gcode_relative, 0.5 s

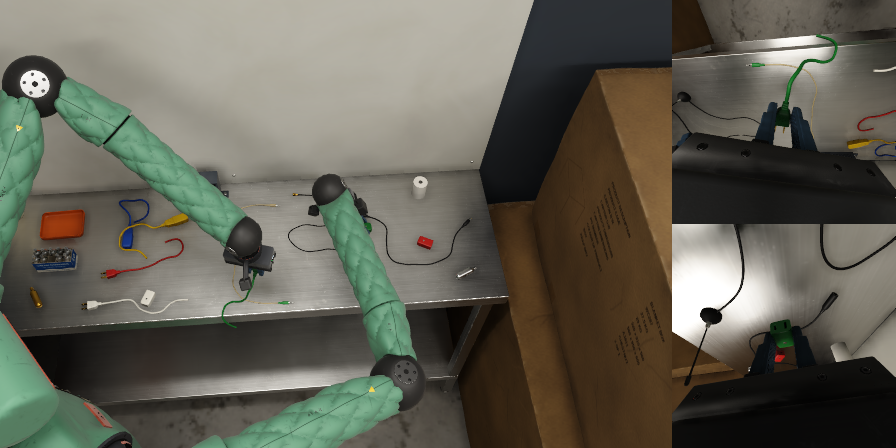R 942 -180 66, 30 -33 -90, 74 67 0, 24. L 648 -44 146, 15 4 -99, -34 94 -1, 20. Camera 71 -615 1624, 46 27 -85, 53 -85 2

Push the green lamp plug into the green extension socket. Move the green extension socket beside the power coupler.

T1 G91 G1 X0.8 Y7.7 Z-41.3 A-0.4 B-0.8 C-0.2 S39.2
T2 G91 G1 X-1.7 Y2.8 Z-1.1 A0.4 B0.8 C0.0 S0.3
